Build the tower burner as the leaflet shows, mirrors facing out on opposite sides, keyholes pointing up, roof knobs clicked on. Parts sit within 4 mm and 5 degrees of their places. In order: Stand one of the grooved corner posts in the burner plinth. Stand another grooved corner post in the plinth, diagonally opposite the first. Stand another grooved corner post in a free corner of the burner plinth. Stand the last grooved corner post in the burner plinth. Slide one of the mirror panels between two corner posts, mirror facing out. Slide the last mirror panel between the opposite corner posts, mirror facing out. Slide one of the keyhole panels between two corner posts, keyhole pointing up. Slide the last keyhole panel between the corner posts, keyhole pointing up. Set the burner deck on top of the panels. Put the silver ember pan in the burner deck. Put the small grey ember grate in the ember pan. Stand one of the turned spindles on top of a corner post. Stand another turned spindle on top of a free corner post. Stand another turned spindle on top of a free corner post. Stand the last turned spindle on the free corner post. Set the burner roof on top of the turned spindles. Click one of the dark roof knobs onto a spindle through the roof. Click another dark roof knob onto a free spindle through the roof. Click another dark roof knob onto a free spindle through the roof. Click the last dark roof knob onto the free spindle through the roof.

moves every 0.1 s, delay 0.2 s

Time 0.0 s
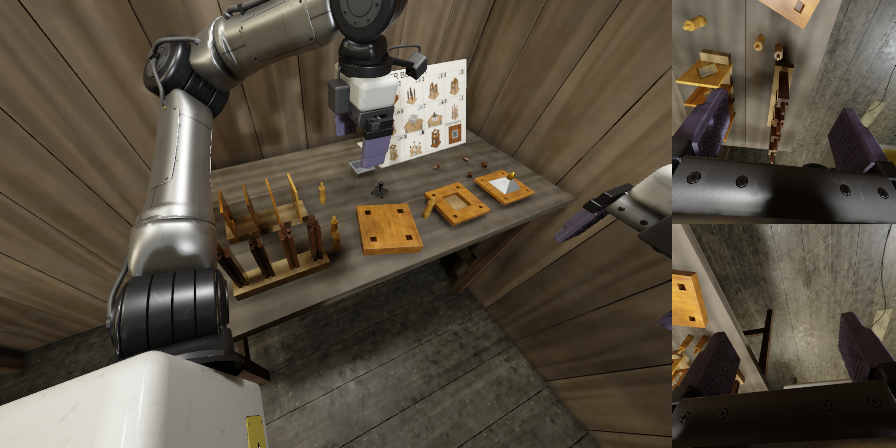C551 R578560278500600500537500407094e570529198 L511558336500600500537500407094e438540359 E568550

hold
R499504499
R498510497
R495520492
R492532488500499501490
R490542485499497501500
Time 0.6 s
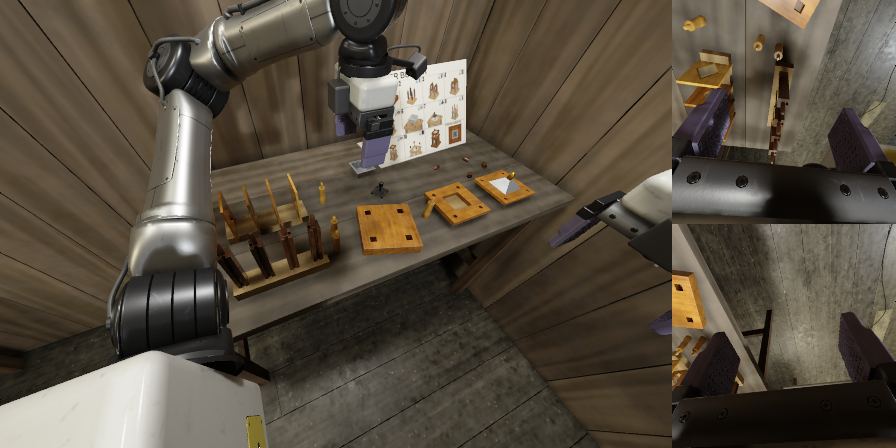C551 R577563277500600500537500407094e571530197 L511558336500600500537501407094e438540359 E568550

R489546484499496502482e514516483
R489547484499496502500
R489548483499496502492
R488548483499496502500
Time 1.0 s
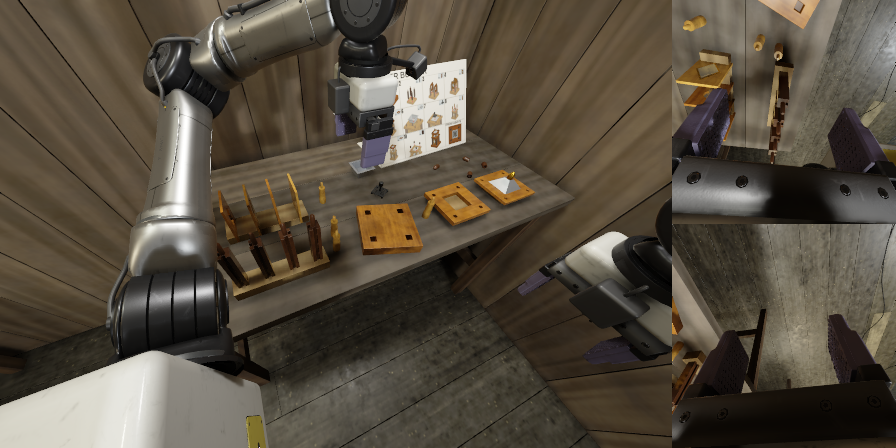C551 R573581271498600499541500409076e577536191 L511558336500600500537500407094e438540359 E568550

R488548483499496502491
R488548484499496502500e510521490
R489548484499496502491e508520492
R489547483499496502500e508522492
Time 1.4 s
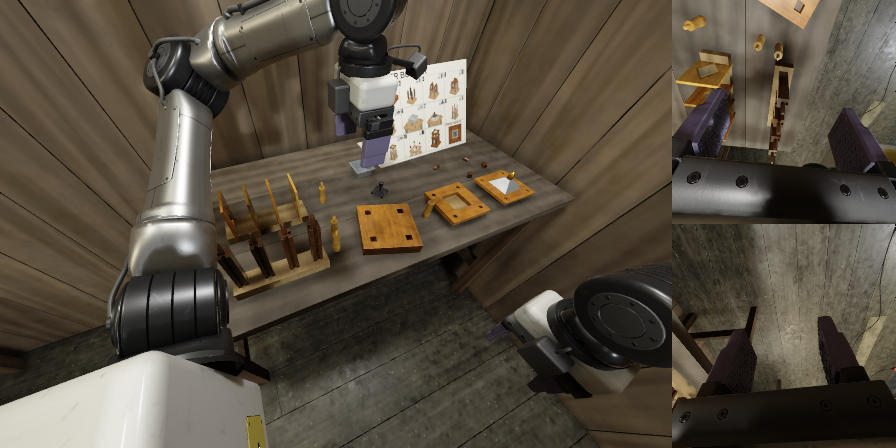C551 R567602264496600497546500411059e582546185 L511558336500600500537500407094e438540359 E568550

R489548483499496502500e508525493
R488548483499496502500e507526494
R489548484499495502500e506527495
R489548485499495502500e504527499
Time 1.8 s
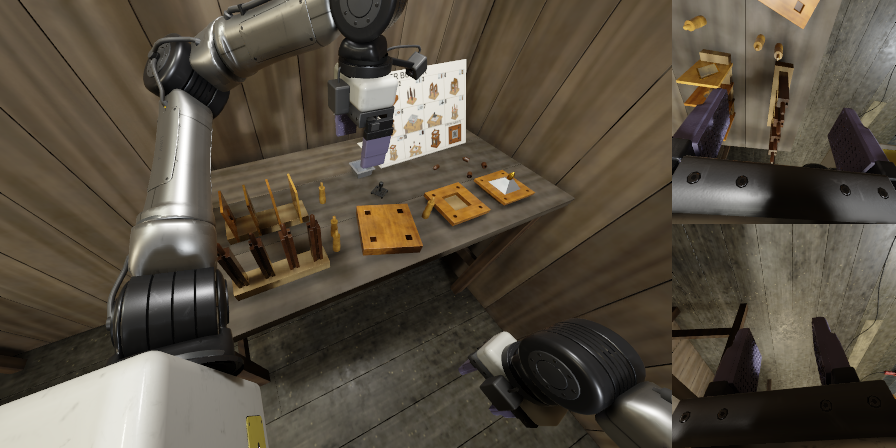C551 R563623256493600496552500414050e586556182 L511558336500600500537500407094e438540359 E568550

R490548485499496502500e503527500
R491549486499496502500e502529501
R491549487499496502500
R492549490499497502500
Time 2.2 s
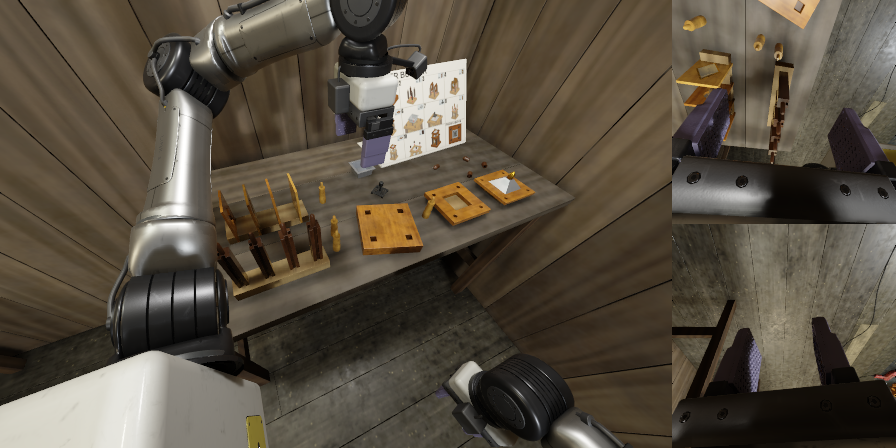C549 R556641253491599494557500418050e585564184 L510555340500600500536500407094e437537363 E568550

R495546493499498501500
R497537495
R499524498500499500500
R500513499
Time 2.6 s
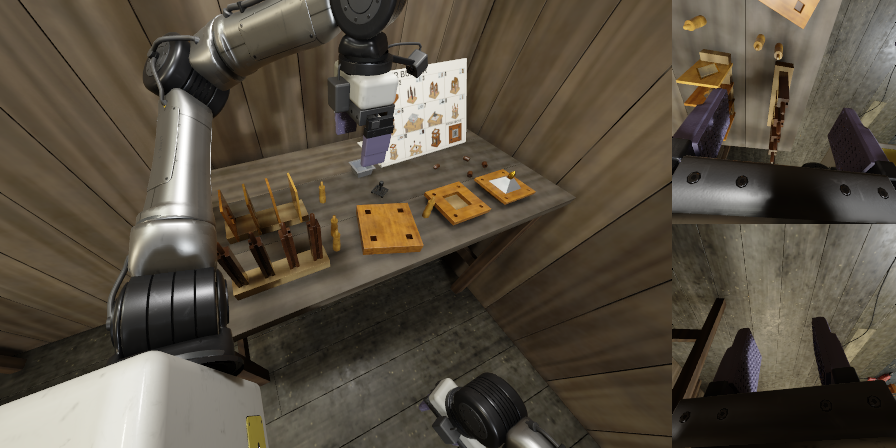C549 R553661249489599492560500420050e585578185 L510555340499600500536501407094e437537363 E568550

hold
hold
hold
hold
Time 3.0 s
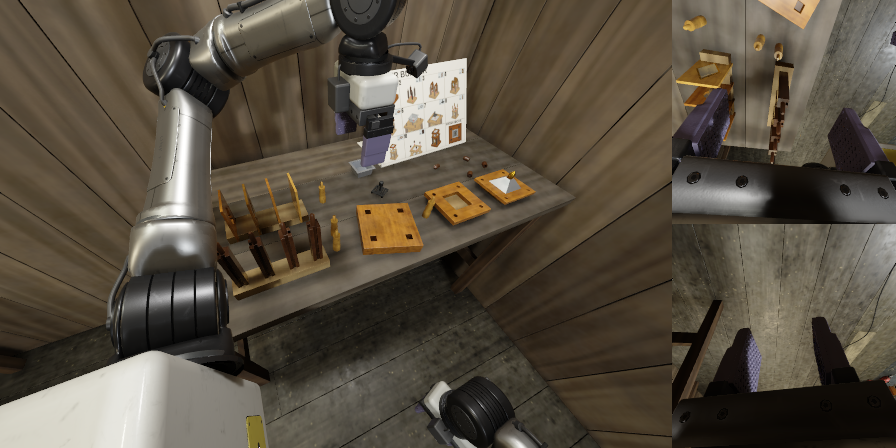C549 R553666248489599492561500421050e585583185 L510555339500600500536501407094e437537363 E568550

Re500496501
R500498500 L500498500
R500494500e500493501 L500495500e500494500
R500491500e500490501 L500491500e500490500
R501487500e500486501 L500487500e500486500
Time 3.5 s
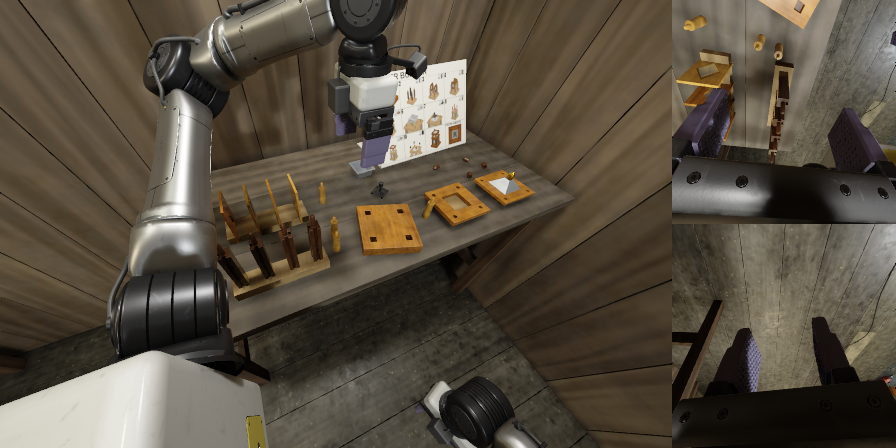C551 R555669245489599492561500421050e587585182 L511558336500600500537500407094e438540359 E568550

R500484500e500484500 L500484500e500484500
R500481500e500482500 L500480500e500481500
R500478500e500479500 L500477500e501479500
R500475500e500477499 L500475500e501477499
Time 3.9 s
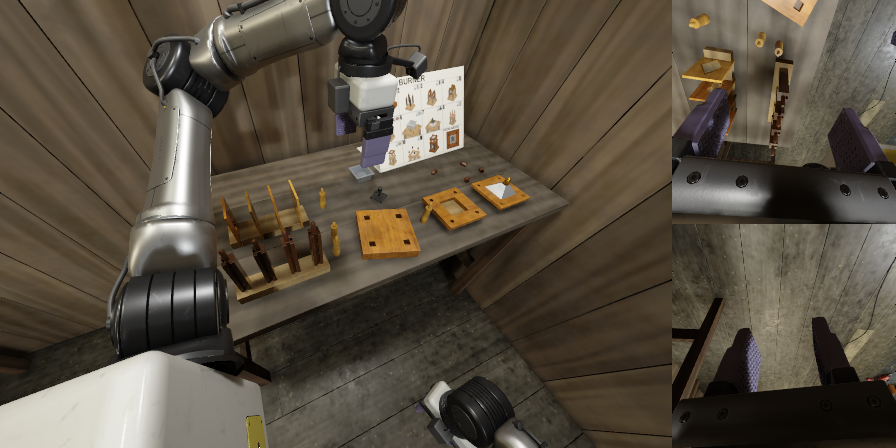C551 R554664247489599491562500422050e587581185 L509553337499600500538500408094e435536359 E568550

R500476500e500477499 L500476500e501478499
R500479500e500479500 L500479500e500480500
R500479500e500480500 L500480500e500480500
R500480500e500481500 L500481500e500480500
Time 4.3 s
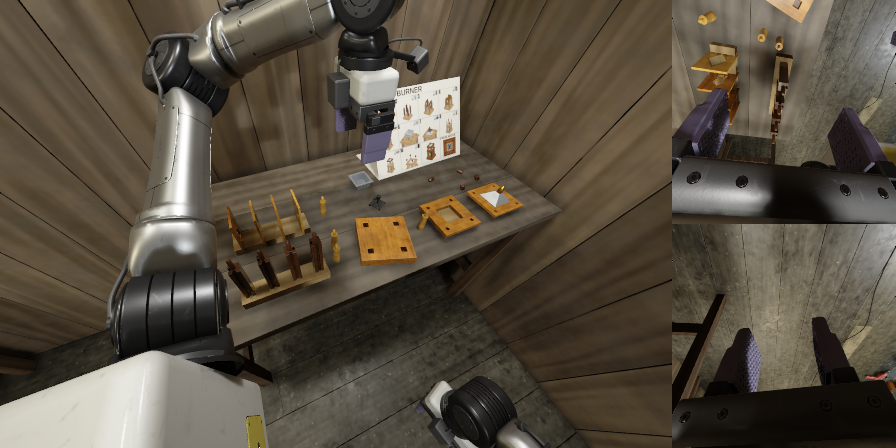C550 R552665248489599491563500422050e586582185 L507553338500600500538501408094e434537359 E568550

R500480500e500480500 L500481500e500480500
R500480500e500480500 L500480500e500480500
R500480500e500480501 L500480500e500480500
R500481500e500481501 L500481500e500481500
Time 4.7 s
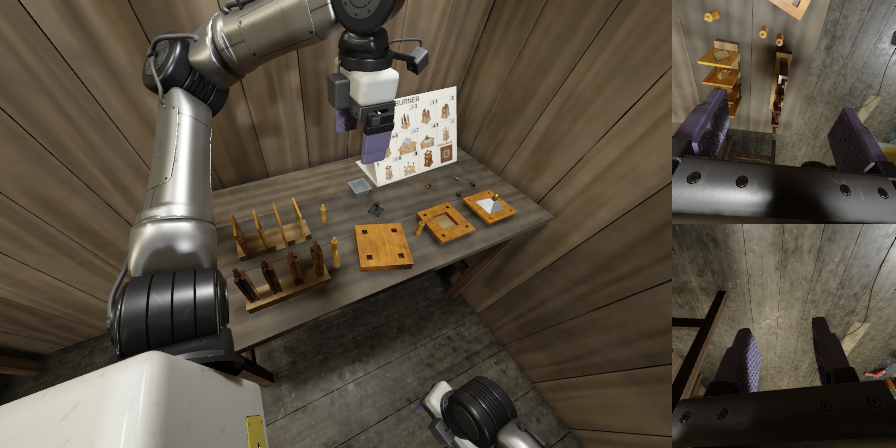C549 R553662249489599491562500422050e587579186 L509550339499600500538501407094e435534361 E568550

R500482500e500481501 L500482500e500481500
R500481500e500481500 L500481500e500481500
R500481500e500481500 L500481500e500481500
R500481500e500481500 L500481500e500481500
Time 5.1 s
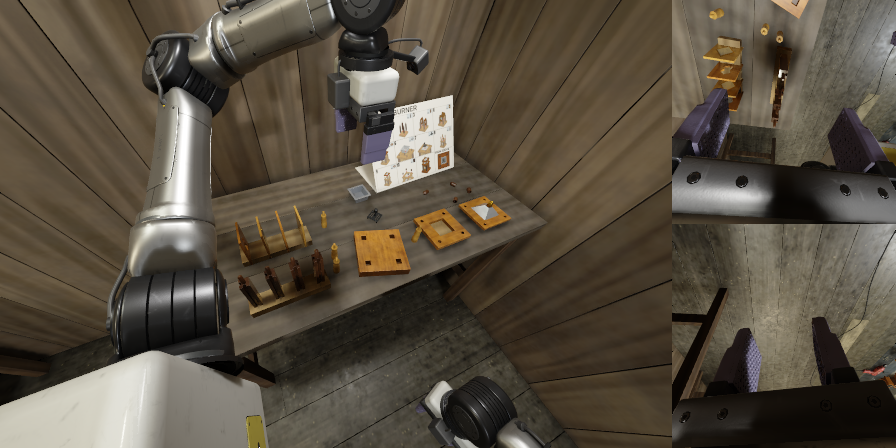C550 R554663247489599491562500422050e587580184 L509551337499600500538501407094e436535359 E568550

R500481500e500481500 L500480500e500480500
R500480500e500481500 L500480500e500480500
R500480500e500481500 L500481500e500481500
R500481500e500481500 L500481500e500481500
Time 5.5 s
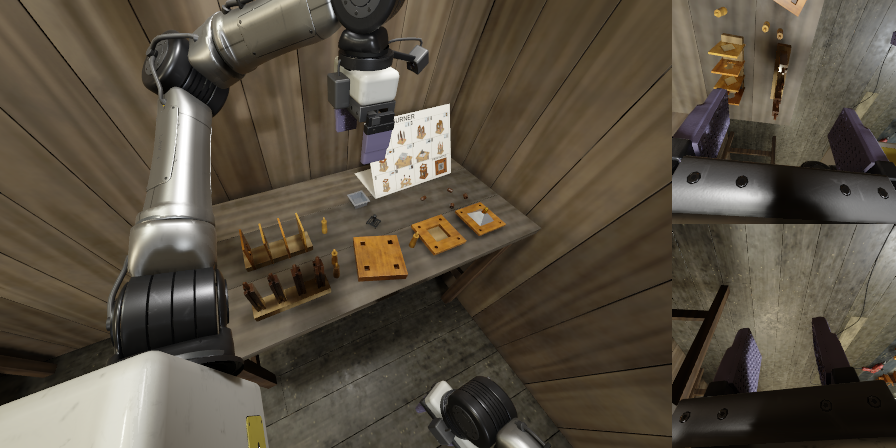C550 R555665246489599492561500421050e587582183 L511553336500600500537500407094e438537359 E568550

R500481500e500480500 L500480500e500480500
R500481500e500480500 L500480500e500480500
R500480500e500481500 L500481500e500481500
R500481500e500481500 L500482500e500481500
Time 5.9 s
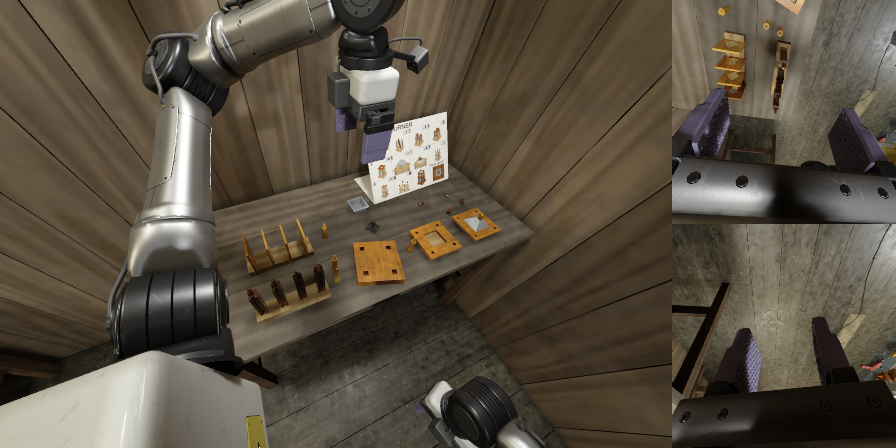C550 R551662247489599491562500422050e584580184 L507551337500600500538500407094e433535359 E568550

R500481500e500481501 L500481500e500481500
R500482500e500481501 L500481500e500481500
R500480500e500481500 L500480500e500481500
R500480500e500481500 L500481500e500481500
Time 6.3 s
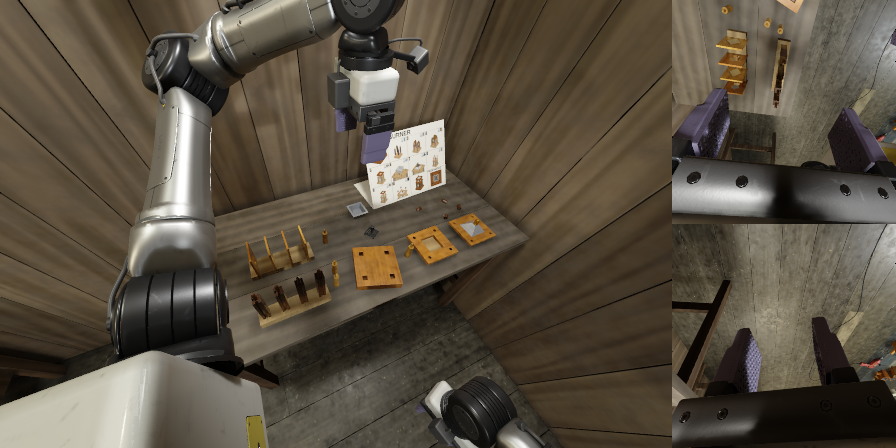C550 R554663246489599492561500421050e586580183 L511551337500600500536500407094e438535360 E568550

R500482500e500482500 L500483500e500482501
R500481500e500481500 L500481500e500480501
R500478500e500478500 L500477500e500477500
R501477500e500477500 L500477500e500477500
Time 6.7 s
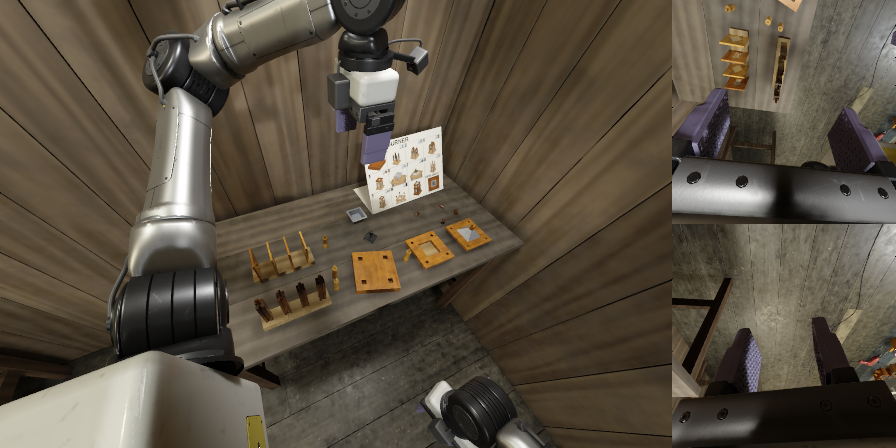C551 R552664247489599492561500421050e584581184 L508552338499600500537500407094e435536360 E568550

R500477500e500477500 L500477500e500477500
R500478500e500477501 L500477500e500478500
R500479500e500479501 L500479500e500479500
R500480500e500480500 L500481500e500480500
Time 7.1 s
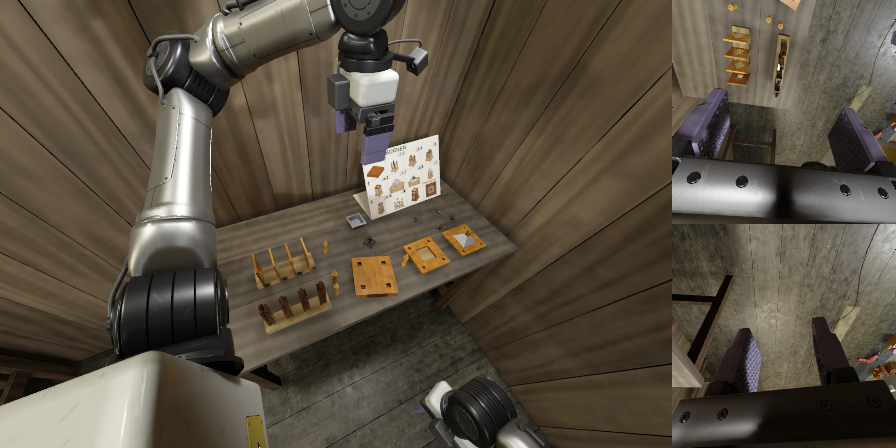C550 R552663245489599492561500421050e584580182 L509552336500600500536500407094e436536359 E568550

R500482500e500482501 L500483500e500481500
R500486500e499484501 L500486500e499483501
R500490500e499488501 L500489500e499487501
R500494500 L500493500e500492500
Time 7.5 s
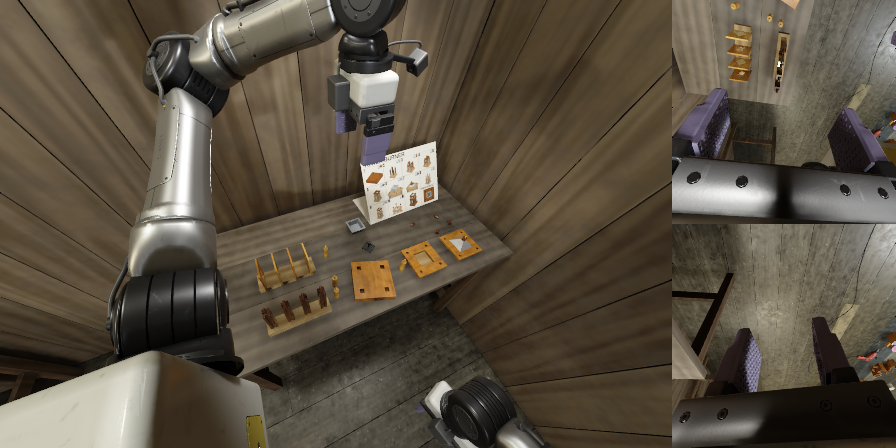C550 R552664247489599492560500420050e583581183 L510553339499600500535501406094e437536363 E568550

hold
hold
hold
hold
R500499500
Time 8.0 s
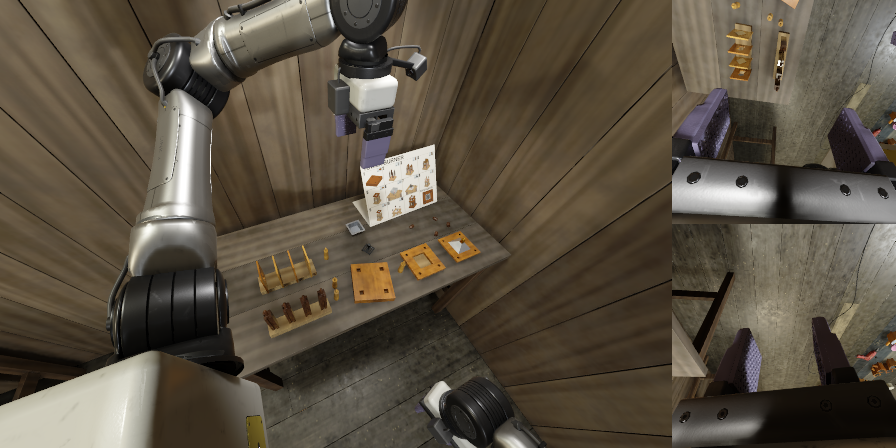C550 R549665245489599491562500421050e582580183 L505553336499600500537500407094e431535358 E568550

hold
B500500503
B501500510
B502500519
B502500527
B503500534
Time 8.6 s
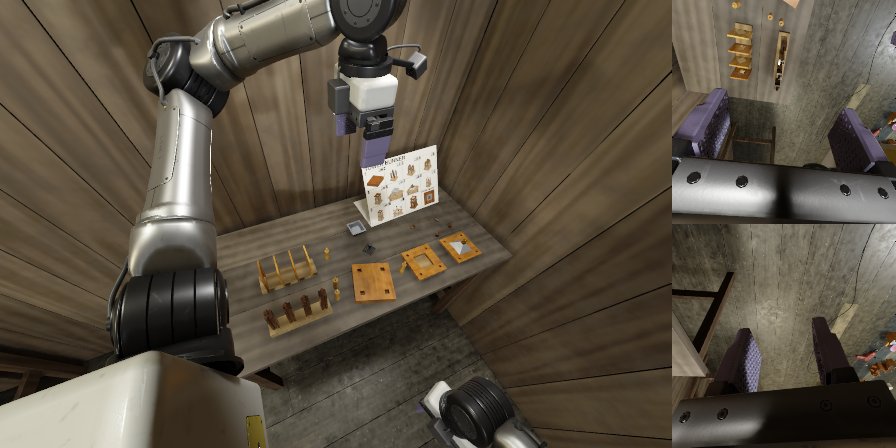C550 R549664246489599491562500422050e582580183 L504553336499600500538500407094e430535358 E568550

B504500541
B504500548
B505499555
B505499561
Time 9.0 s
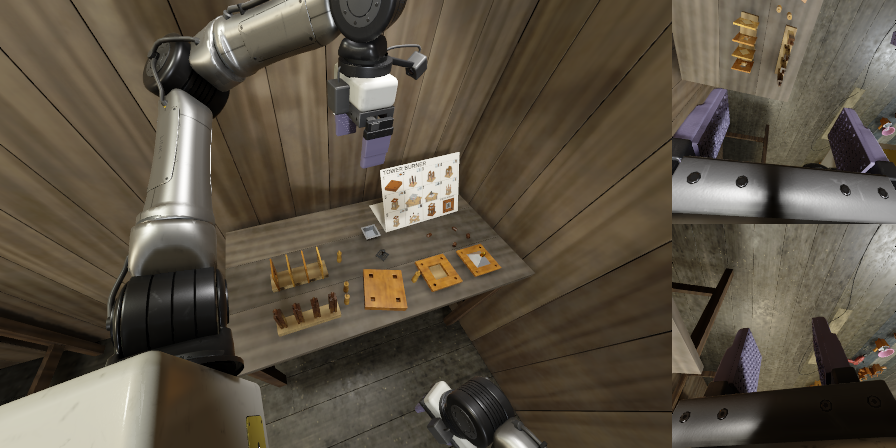C551 R555665244489599491563500422050e589581182 L510554334500600500539500408094e436536356 E568550

B506499566
B507499570
B507498575
B507497578
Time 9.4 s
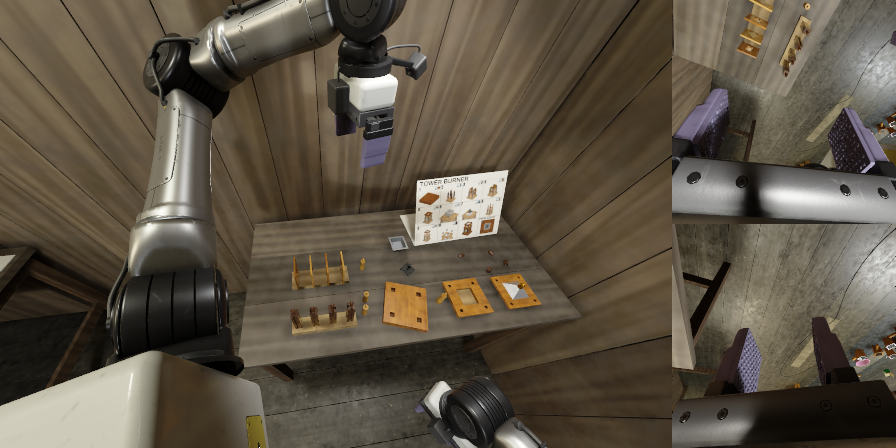C551 R554666245489599491561500421050e587582185 L511555336500600500537500407094e434537358 E568550

B507497581
B508497582
B508496583
B507495583
